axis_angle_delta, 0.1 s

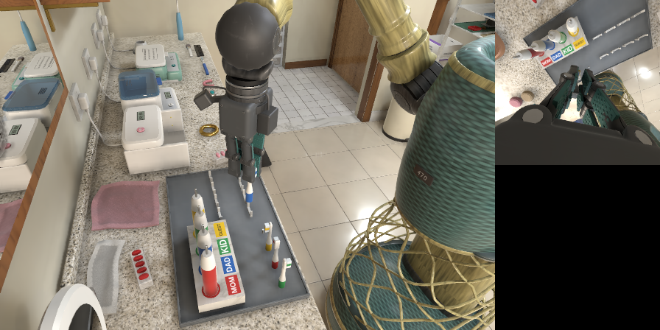R 677 17 1040, 1 -1 -100, -75 -66 0, 10. Camera 826 460 1428, -25 -73 -63, -95 32 1

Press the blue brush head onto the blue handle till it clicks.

position: 4.3 3.1 2.8; rotation: -0.01 0.02 1.00 20.0; gripper: 0.0
